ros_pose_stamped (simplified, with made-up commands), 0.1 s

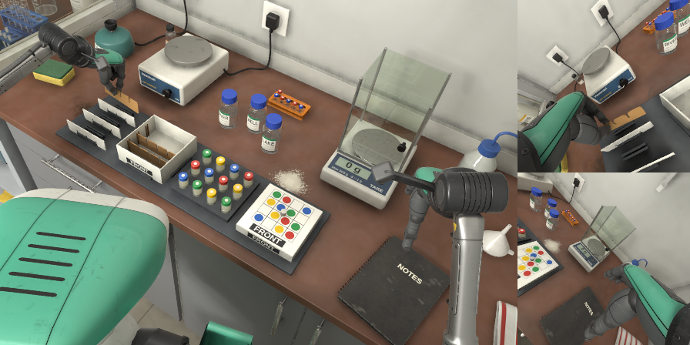R 434 -432 1138, 0 -1 -100, 100 0 0, 96, tips 15 -12 123, 21 106 124, 4 106 125, -13 107 122, -28 104 102. L 697 294 982, 3 -1 -100, -97 25 -3, 0, tips 15 -40 124, 16 -52 125, 6 -44 68, -10 -40 61, -21 -40 54. Base. Camera -67 -270 1724, 64 14 -76, 30 -95 8
right_pose: {position: {x: 0.4339, y: -0.4324, z: 1.1379}, orientation: {x: 0.707, y: 0.707, z: -0.002, w: 0.004}}
right_gripper: {position: 0.0960}
right_thumb: {thumb_x: 0.0150, thumb_y: -0.0120, thumb_z: 0.1231}
right_index: {index_x: 0.0211, index_y: 0.1056, index_z: 0.1242}
right_middle: {middle_x: 0.0040, middle_y: 0.1063, middle_z: 0.1253}
right_ring: {ring_x: -0.0125, ring_y: 0.1067, ring_z: 0.1216}
right_little: {little_x: -0.0281, little_y: 0.1044, little_z: 0.1022}
left_pose: {position: {x: 0.6965, y: 0.2936, z: 0.9821}, orientation: {x: -0.611, y: 0.791, z: -0.012, w: 0.009}}
left_gripper: {position: 0.0000}
left_thumb: {thumb_x: 0.0149, thumb_y: -0.0396, thumb_z: 0.1241}
left_index: {index_x: 0.0165, index_y: -0.0522, index_z: 0.1255}
left_middle: {middle_x: 0.0064, middle_y: -0.0440, middle_z: 0.0682}
left_ring: {ring_x: -0.0095, ring_y: -0.0403, ring_z: 0.0606}
left_little: {little_x: -0.0210, little_y: -0.0400, little_z: 0.0544}
base: {forward: 0.0000, left: 0.0000, turn_left: 0.000}

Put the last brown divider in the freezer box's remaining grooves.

right_pose: {position: {x: 0.4340, y: -0.4325, z: 1.1383}, orientation: {x: 0.707, y: 0.707, z: -0.002, w: 0.004}}
left_pose: {position: {x: 0.6824, y: 0.2637, z: 1.0092}, orientation: {x: -0.624, y: 0.782, z: -0.014, w: 0.009}}
left_thumb: {thumb_x: 0.0158, thumb_y: -0.0461, thumb_z: 0.1220}
left_index: {index_x: 0.0174, index_y: -0.0454, index_z: 0.1230}
left_middle: {middle_x: 0.0065, middle_y: -0.0439, middle_z: 0.0657}
left_ring: {ring_x: -0.0095, ring_y: -0.0408, ring_z: 0.0584}
left_little: {little_x: -0.0209, little_y: -0.0406, little_z: 0.0527}
